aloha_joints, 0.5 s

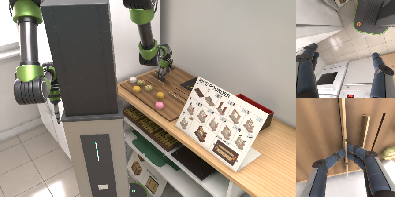R joints 18 18 60 -14 -47 -132, 596 -374 40, 8 25 -97, -58 80 16, 0, tips 0 -7 144, 12 8 146, -12 8 146. L joints 3 -49 131 0 -108 0, 146 224 123, 25 1 -97, -97 -5 -25, 126, tips 0 75 145, 12 -74 147, -12 -74 147. Torso joints 836. Base. Camera -1080 -183 987, 83 -5 -56, -7 -100 -2
[0.055, -0.847, 2.280, -0.001, -1.881, -0.002, 1.00, 0.000, 0.075, 0.145, 0.012, -0.074, 0.147, -0.012, -0.074, 0.147, 0.320, 0.317, 1.048, -0.237, -0.829, -2.312, 0.00, 0.000, -0.007, 0.144, 0.012, 0.008, 0.146, -0.012, 0.008, 0.146, 0.836, 0.000, 0.000, 0.000]

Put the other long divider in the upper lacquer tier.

[0.054, -0.847, 2.281, -0.001, -1.880, -0.001, 1.00, 0.000, 0.075, 0.145, 0.012, -0.074, 0.147, -0.012, -0.074, 0.147, 0.416, 0.185, 1.386, -0.308, -1.081, -2.130, 0.00, 0.000, 0.014, 0.132, 0.012, -0.010, 0.137, -0.012, -0.009, 0.137, 0.836, 0.000, 0.000, 0.000]
